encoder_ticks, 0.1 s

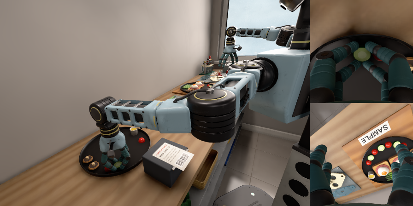R joints 117 31 -106 65 -69 99 122, 563 -215 219, 0 0 -100, 0 100 0, 112, tips 19 -66 131, 19 66 131, -19 66 131, -19 -66 131. L joints 93 124 -97 86 -91 85 43, 159 690 20, 0 0 -100, 14 99 0, 9, tips 19 14 130, 19 -12 130, -19 -7 131, -19 10 130. Torso joints 652. Base. Camera -271 673 418, 87 -30 -39, -35 -93 -8
3377,2402,845,2789,1264,3169,3441,112,19,-66,131,19,66,131,-19,66,131,-19,-66,131,3103,3462,940,3021,1009,3013,2543,9,19,14,130,19,-12,130,-19,-7,131,-19,10,130,652,0,0,2048

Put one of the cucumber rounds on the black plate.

3377,2402,845,2789,1264,3169,3441,112,19,-66,131,19,66,131,-19,66,131,-19,-66,131,3104,3462,940,3021,1009,3013,2543,8,19,14,130,19,-12,130,-19,-7,131,-18,10,130,652,0,0,2048
